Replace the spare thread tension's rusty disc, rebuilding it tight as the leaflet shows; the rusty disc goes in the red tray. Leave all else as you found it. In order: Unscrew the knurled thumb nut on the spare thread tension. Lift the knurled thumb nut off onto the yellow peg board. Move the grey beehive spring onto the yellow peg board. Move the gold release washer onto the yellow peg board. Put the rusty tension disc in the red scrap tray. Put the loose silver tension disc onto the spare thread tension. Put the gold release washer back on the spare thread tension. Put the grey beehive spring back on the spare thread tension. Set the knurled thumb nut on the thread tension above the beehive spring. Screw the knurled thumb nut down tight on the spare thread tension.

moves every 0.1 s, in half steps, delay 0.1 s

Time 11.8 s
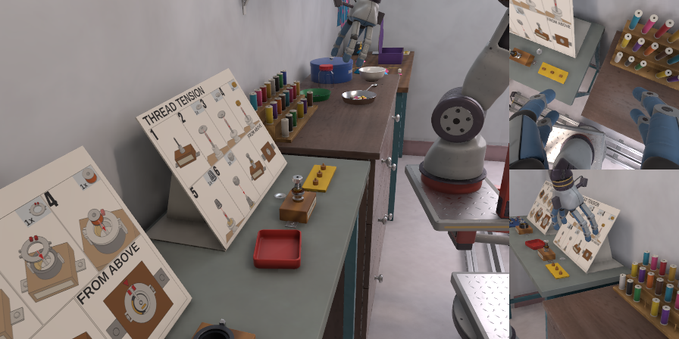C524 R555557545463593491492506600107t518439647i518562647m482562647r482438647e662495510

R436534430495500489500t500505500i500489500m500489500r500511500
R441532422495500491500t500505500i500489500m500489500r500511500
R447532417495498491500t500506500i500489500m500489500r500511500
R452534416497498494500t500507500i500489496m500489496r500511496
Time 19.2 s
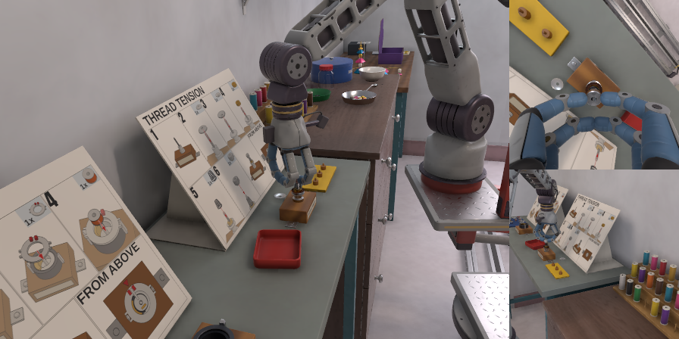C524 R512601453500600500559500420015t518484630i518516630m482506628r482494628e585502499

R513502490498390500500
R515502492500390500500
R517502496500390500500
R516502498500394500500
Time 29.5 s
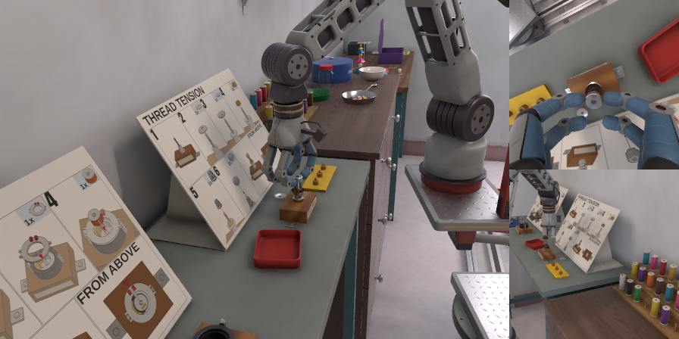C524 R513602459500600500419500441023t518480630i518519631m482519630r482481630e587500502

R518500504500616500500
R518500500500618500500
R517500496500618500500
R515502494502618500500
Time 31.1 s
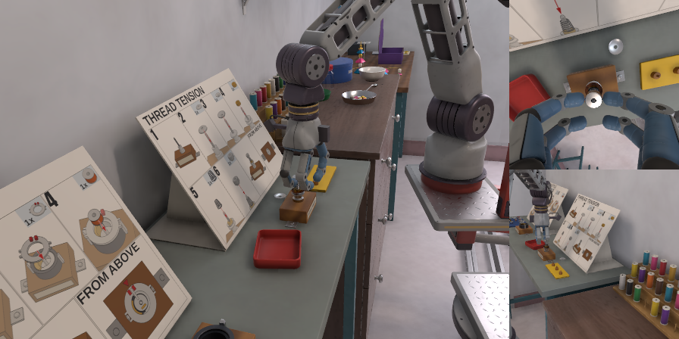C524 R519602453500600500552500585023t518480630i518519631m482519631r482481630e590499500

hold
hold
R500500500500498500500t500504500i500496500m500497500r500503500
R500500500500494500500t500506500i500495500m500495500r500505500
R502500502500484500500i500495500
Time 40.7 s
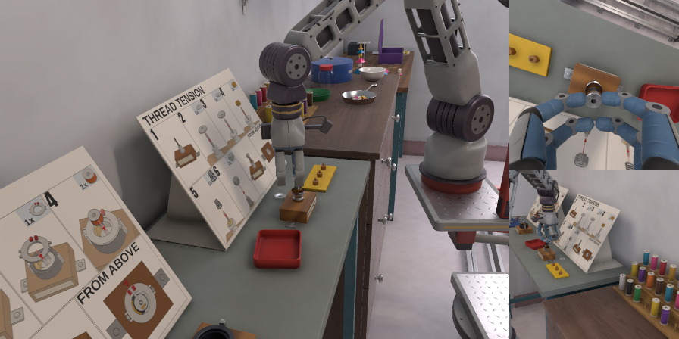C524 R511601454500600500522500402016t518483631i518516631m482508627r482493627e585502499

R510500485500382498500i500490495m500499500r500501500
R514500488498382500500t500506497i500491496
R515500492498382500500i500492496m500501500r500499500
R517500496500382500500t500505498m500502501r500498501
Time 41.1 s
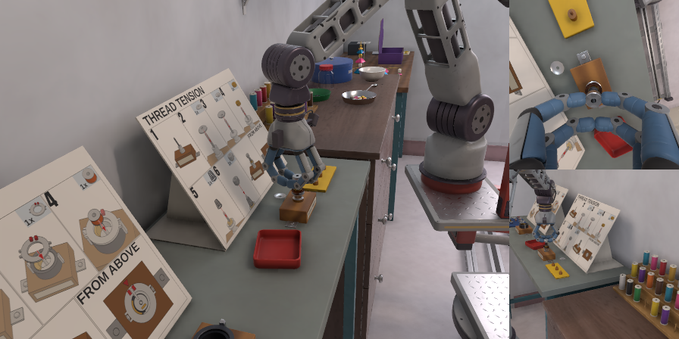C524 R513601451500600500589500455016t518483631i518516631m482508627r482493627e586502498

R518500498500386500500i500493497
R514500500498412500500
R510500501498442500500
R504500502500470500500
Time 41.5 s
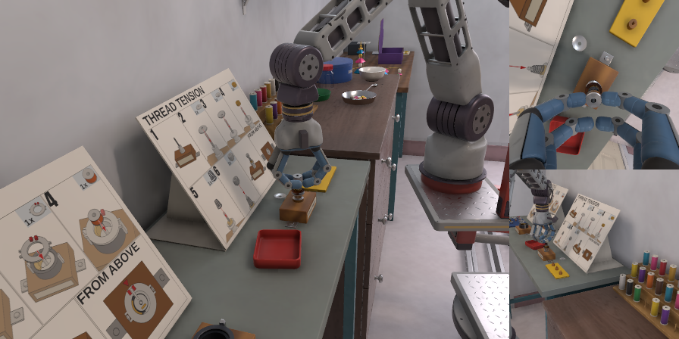C524 R516601451500600500597500526016t518483631i518516631m482509628r482492628e588500499

hold
hold
R500500500500504500500t500504498i500494497
R498500500500510500500t500501499i500498499
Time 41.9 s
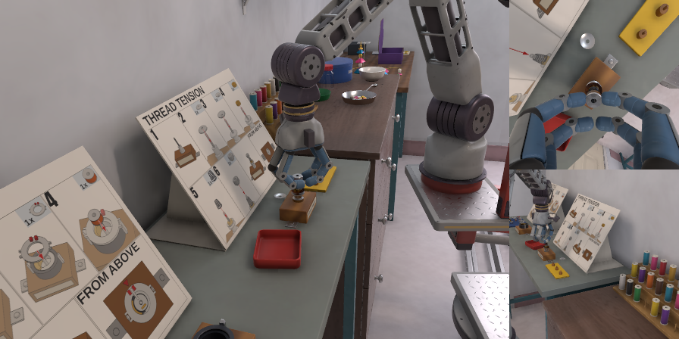C524 R517601451500600500594500534017t518483631i518516631m482509628r482491628e588500499

R496500498500526500500t500499500i500501500
R494502499500544500500m500501500r500499500
R490502501500572500500t500499500i500501500m500502500r500498500
R486500502500598500500t500499500m500502500r500498500
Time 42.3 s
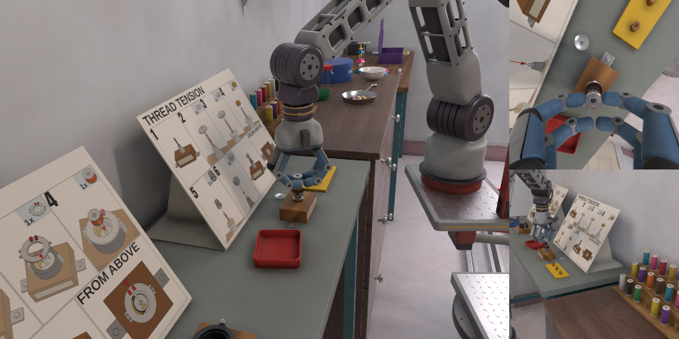C524 R516602451500600500600500509020t518482631i518518631m482510628r482491628e587501498

R483500504500610500500t500497500i500503500m500504500r500496500
R483500506500614500500t500496499m500504500r500496500
R487500510502614500500t500498500m500504501r500496501
R488500513502612500500t500501500i500500499m500505502r500495502
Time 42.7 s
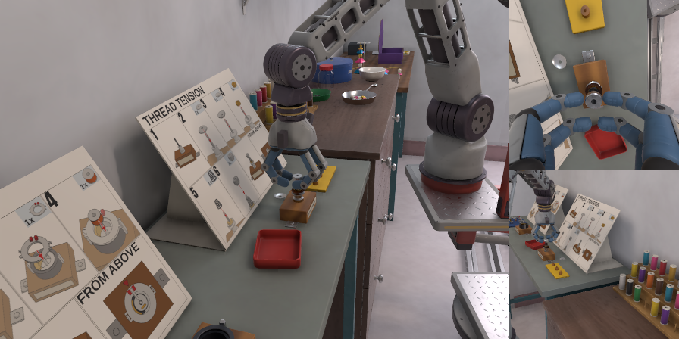C524 R512601452500600500575500433026t518478631i518520632m482514628r482487628e585502499

R492500515500612500500t500502500r500495502
R496500516500614500500m500503502
R500500516500614500500i500499500m500502501r500497501
R502500516500612500500t500501500
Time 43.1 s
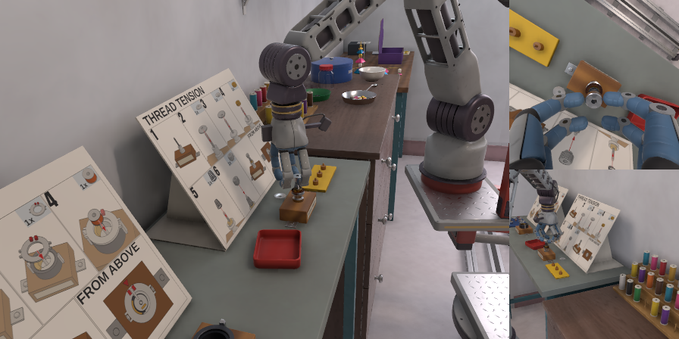C524 R511601455500600500500500400024t518480631i518520631m482518630r482482630e585502500

R506500517500612500500
R508500515502614500500m500501500
R511500511502614500500
R513500510500612500500
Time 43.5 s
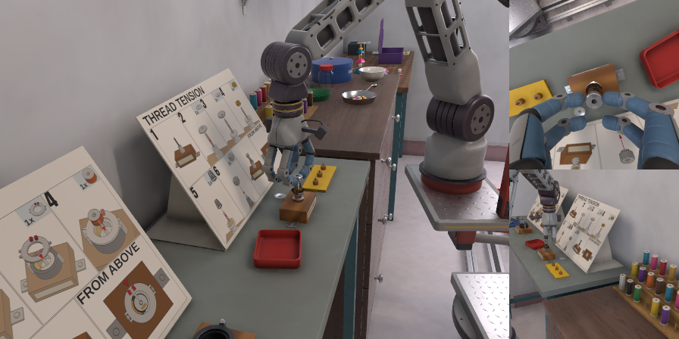C524 R512602459500600500425500434022t518481631i518519631m482519630r482481630e587500502

R515498506500612500500
R518498504500614500500
R518500498500614500500
R517500496500612500500
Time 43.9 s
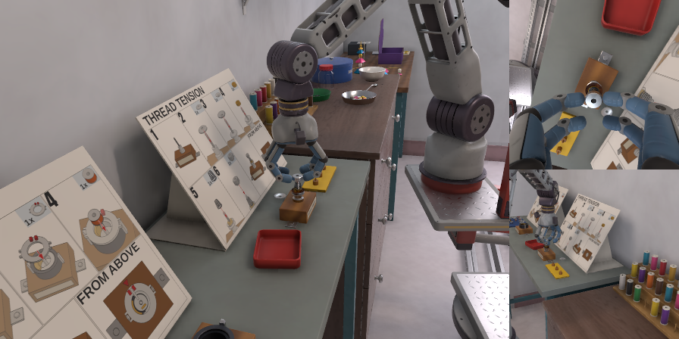C524 R516601460500600500401500512022t518481631i518519631m482519630r482481630e589499503

R515500492502612500500
R513500490502612500500
R512500485500614500500
R508500485500614500500
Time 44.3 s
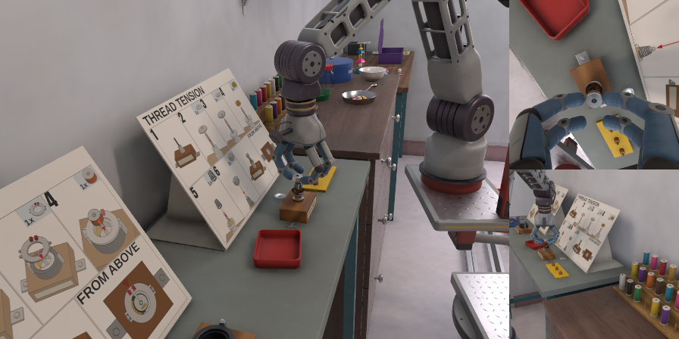C524 R519602458500600500442500582022t518481631i518519631m482519630r482481630e591498502

R504500484500612500500
R500500482500612500500
R496500481500614500500
R494502485500608500500
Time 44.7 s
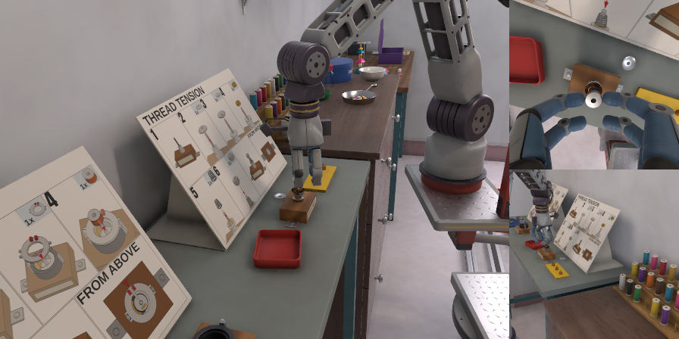C524 R520601454500600500523500597022t518481631i518519631m482519630r482481630e590499501

R495502491500580500500
R497500494500548500500
R498498496500524500500
R500498498500510500500
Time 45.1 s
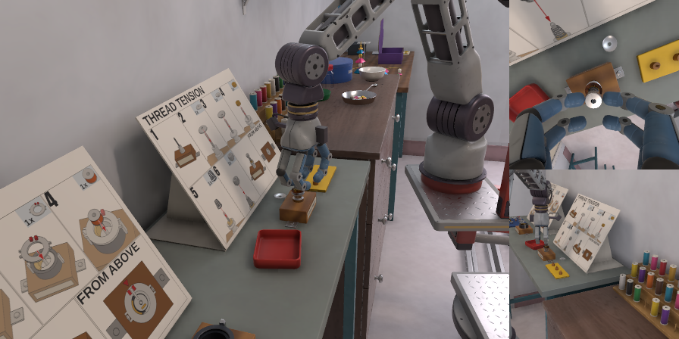C524 R519602452500600500568500573022t518481631i518519631m482519630r482481630e589500500

R500500500
hold
hold
hold
R500500500500498500500t500504500i500496500m500497500r500503500
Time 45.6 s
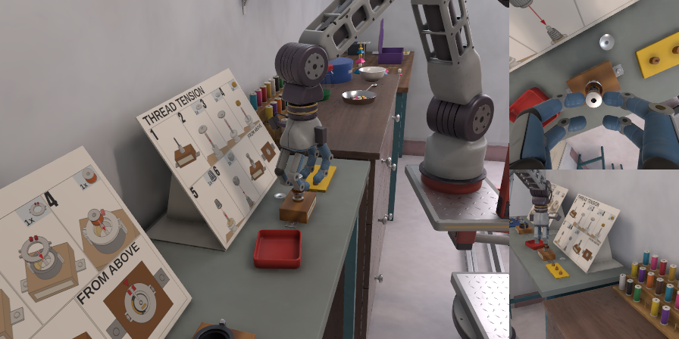C524 R519602452500600500570500572022t518481631i518519631m482519630r482481630e589500500

R500500502500494500500t500505500i500495500m500495500r500504500
R502500502500484500500t500505500i500495500r500504500
R503500504500468500500t500499499i500500499m500495500r500504500
R505500509500432500500m500496500r500504500
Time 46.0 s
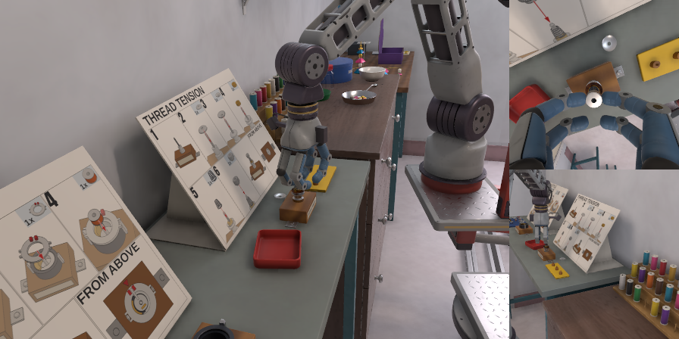C524 R519601453500600500560500580018t518483632i518517632m482514630r482485630e590499500

R506500515500400500500t500502498i500495498m500498499r500502499
R504500519500386500500t500506497i500490496m500495496r500505497
R500500518500382500500t500509496i500486493m500491494r500509494
R496500518500382500500i500486493m500491495r500509495
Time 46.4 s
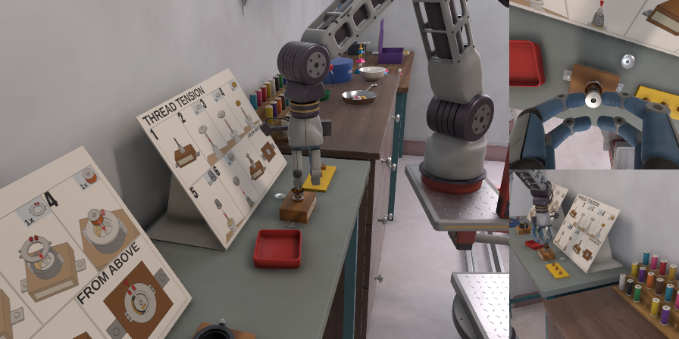C524 R520602456500600500484500599016t518483630i518516630m482509627r482491627e591498502

R492500515500382500500t500509496i500486493m500493497r500507497
R488500513500382500500t500509496r500504499
R487500511498382500500
R485500508498380500500
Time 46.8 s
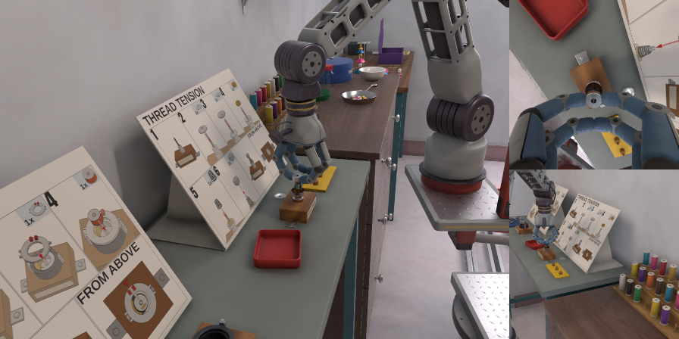C524 R518602459500600500414500551016t518484630i518516631m482506627r482493627e590498503

R483500504500380500500
R482500500500382500500
R482500496500382500500
R485500492500382500500
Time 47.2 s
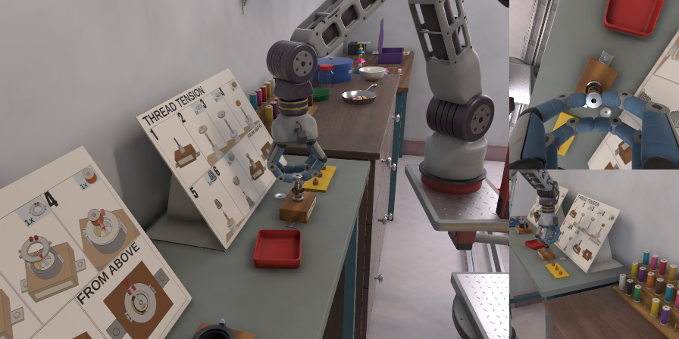C524 R514601460500600500406500465016t518484631i518516631m482506627r482493627e588500502

R485500490500382500500
R489500487500382500500
R492500483500380500500
R496500481500380500500
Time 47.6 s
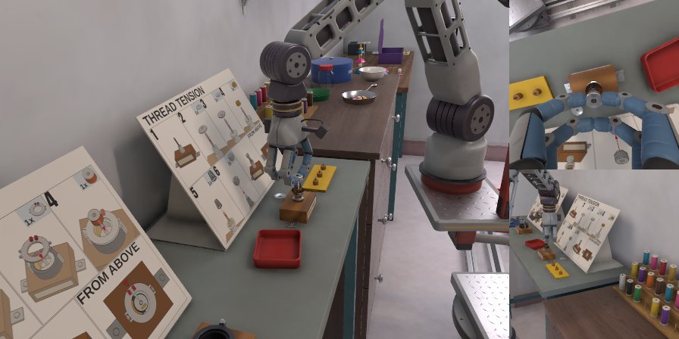C524 R511601457500600500467500406016t518484631i518516631m482506627r482493627e585501500

R500500482500382500500
R504500482498382500500
R508500483498382500500
R510500485500382500500
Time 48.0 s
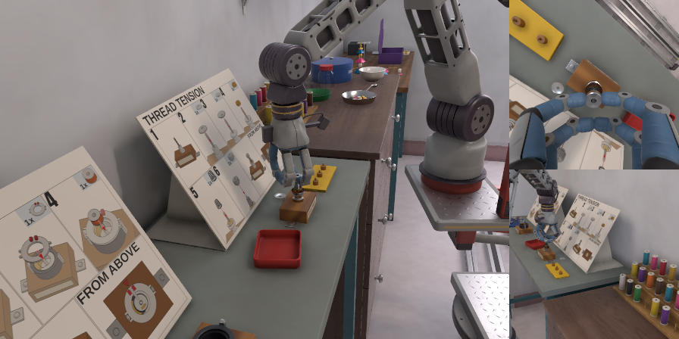C524 R512601453500600500552500415016t518484631i518516631m482506627r482493627e585502499

R514500488500382500500
R515500492500382500500
R517500494500386500500
R514500498500412500500
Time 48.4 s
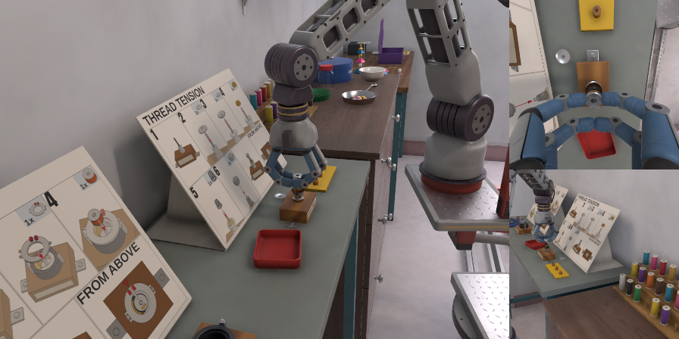C524 R515601451500600500599500485016t518484631i518516631m482506627r482493627e586501498

R508500499498442500500
R504498500498470500500
hold
R500496500
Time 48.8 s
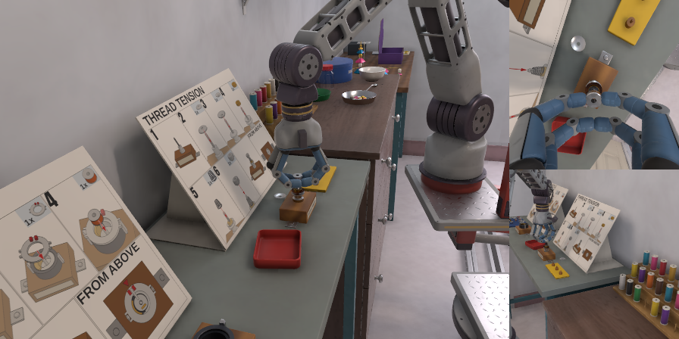C524 R516601451500600500599500513016t518484631i518516631m482506627r482493627e587501499

R500496500
R500496500
hold
hold
hold
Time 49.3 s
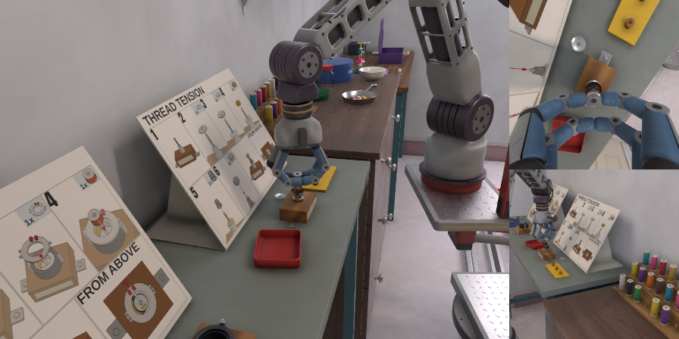C524 R516600451500600500599500512016t518484631i518516631m482506627r482493627e588501499

hold
R500494500
R502488502500502500500
R504484517500514500500
R510484535500532500500
R515488558500550500500
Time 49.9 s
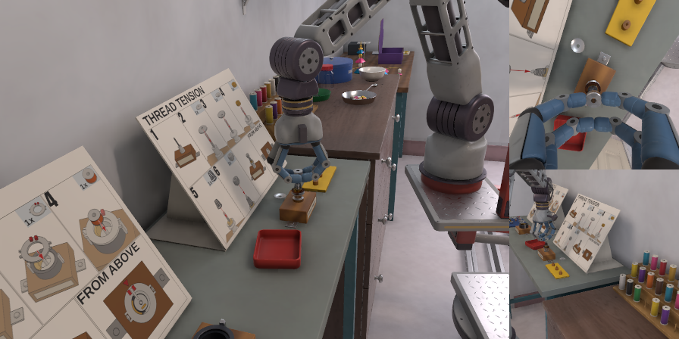C524 R516598453500600500600500505016t518484631i518516631m482506627r482493627e590499501

R521492575502564500500
R522496585502570500500
R524500585500572500500
R524504587500572498500
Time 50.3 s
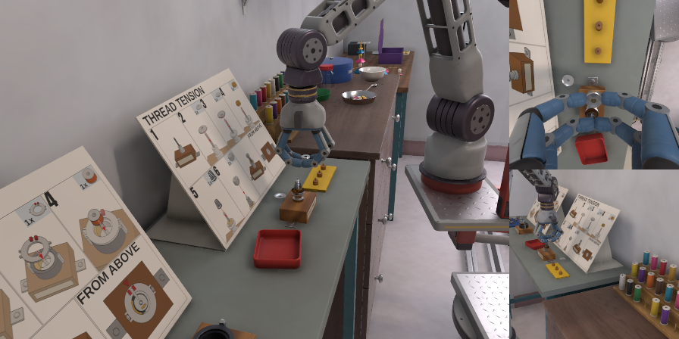C524 R521597470499600500591500458016t518484631i518516631m482506627r482493627e598494510

R526506588502572498500
R526510590502572500500
R528512590502570500500
R526518588500568500500
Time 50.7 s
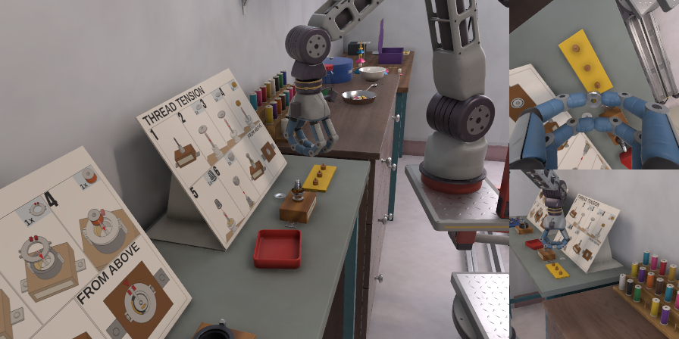C524 R527599489500600500556500417016t518484631i518516631m482506627r482493627e605491518

R525522579500562500500
R517524556502544498500t500509495i500486494
R510520531502524498500
R505514513502510500500
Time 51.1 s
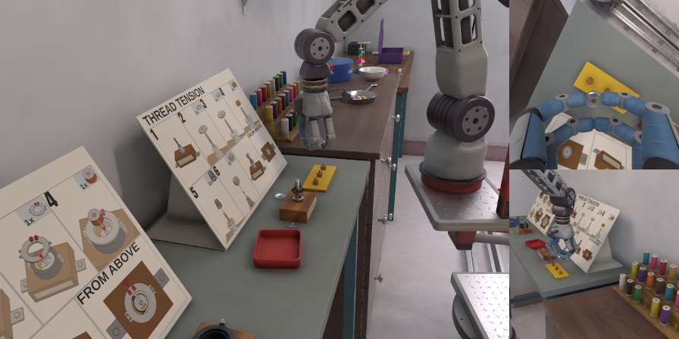C524 R531603503500600500520500402016t518484631i518516631m482506627r482493627e608490521

hold
hold
hold
hold
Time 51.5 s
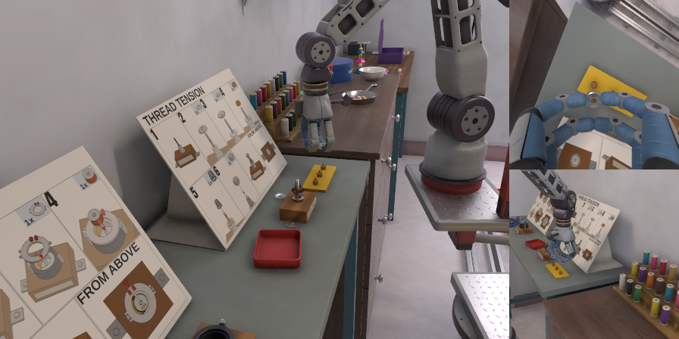C524 R531604504500600500518500402016t518484631i518516631m482506627r482493627e608490522

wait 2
R500510500
R500520500
R502534500
R502542500
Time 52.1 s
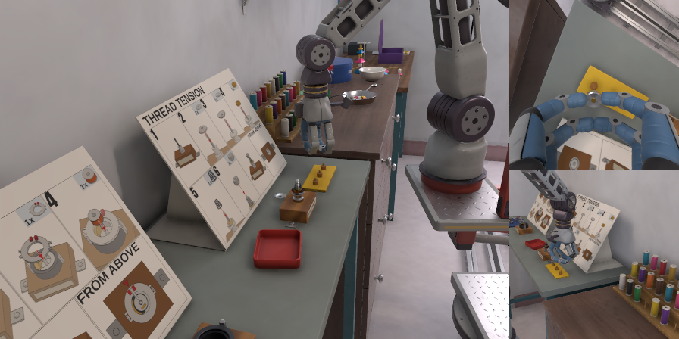C524 R531607504500600500518500402016t518484631i518516631m482506627r482493627e606491521

R502538500
R500528500
R500518500
R500514500
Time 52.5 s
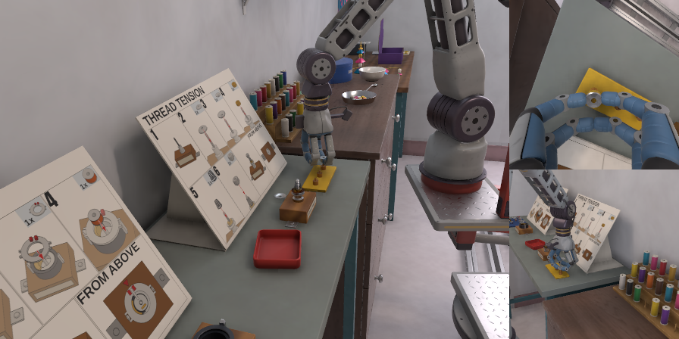C524 R532615504500600500518500402016t518484631i518516631m482506627r482493627e602492520

R500508500
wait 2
Rt500507496i499489494m500497498r500503498
Rt500502499i500496499m500499500r500501500
Rt500499500i500500501m500501500r500499500
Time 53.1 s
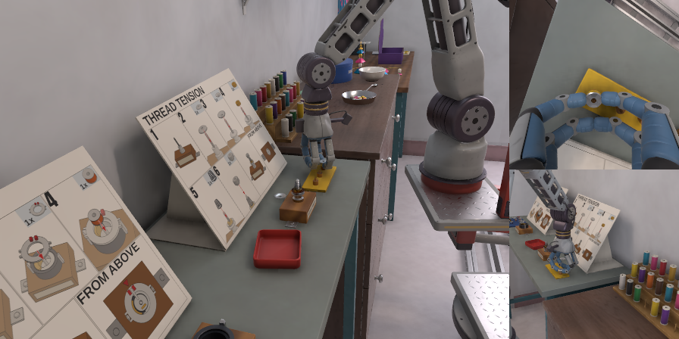C524 R532616504500600500518500402016t518484631i518516631m482506627r482493627e601492520

Ri500501500
Rt500499500m500501500r500499500
Ri500501499m500501500r500499500
Rt500497499i500503499m500503500r500497500
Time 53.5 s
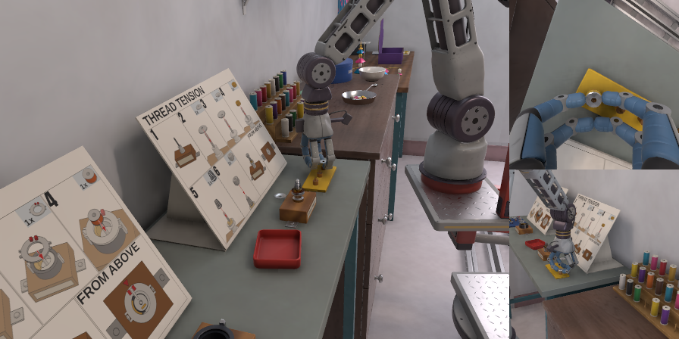C524 R532616504500600500518500402020t518482631i518518632m482507627r482492627e601492520

Rt500494500i500506499m500509501r500491501
Rt500496499i500504499m500511502r500490502
Rt501500500i500501500m500509503r500492503
Rt501504500i500496500m500504502r500497502
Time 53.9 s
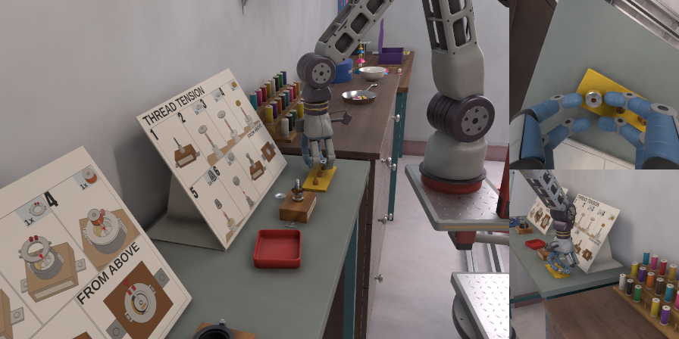C524 R532616504500600500518500402029t518477630i518522631m482516628r482484628e601492520

R500494500i500496500m500501502
R500490500r500500501
R500482500
R498476498
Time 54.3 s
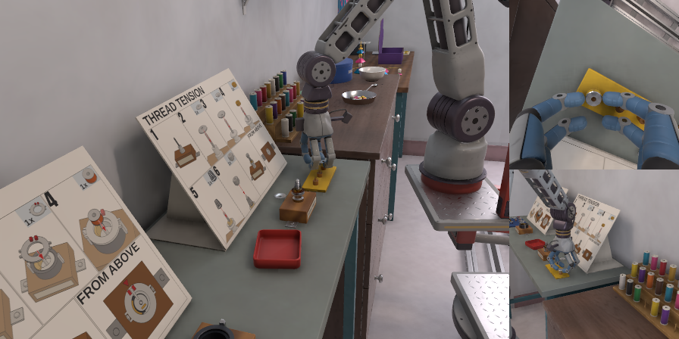C524 R532615504500600500518500402021t519481631i518519631m482518631r482482630e602492520

R495464487498496502500
R489456475498494504500
R482452451495490507500
R472456430493486511500
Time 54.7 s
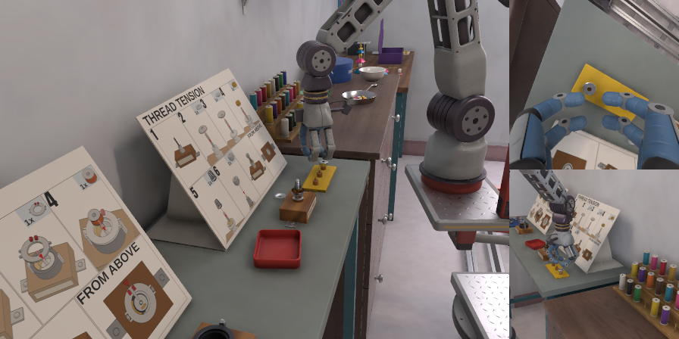C524 R530606500498600499521499402021t519481631i518519631m482518631r482482631e607491520

R467462420492482515500
R466468415492482517500
R466474411492482517500
R466480411492482517500
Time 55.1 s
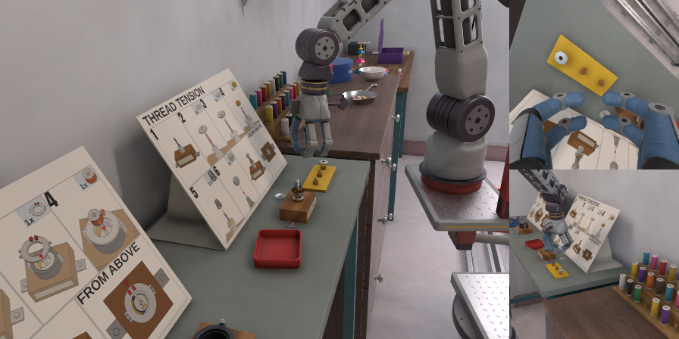C524 R523598483487599493534497406021t519481631i518518631m482518631r482482631e607491517

R466484411492482517500
R466486411492482517500
R468492416494482517500
R471498424496484516500
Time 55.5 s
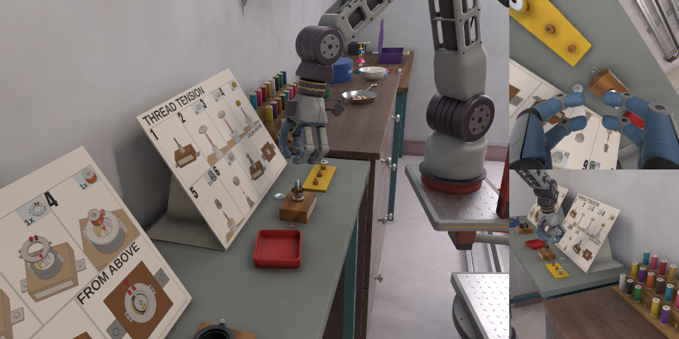C524 R515595463476596485546498411021t519481631i518519631m482518631r482482631e603493511

R480504447497490512500
R487508470497494508500
R495506487
R498502496
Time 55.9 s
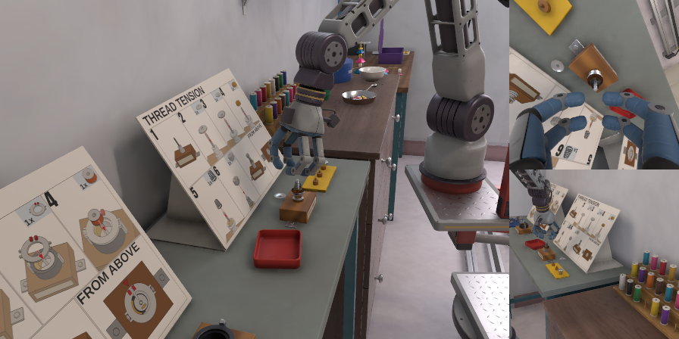C524 R511596453470594482553500415021t519481631i518518631m482518631r482482631e600494508

R500500500
hold
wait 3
R500510500
R500520500
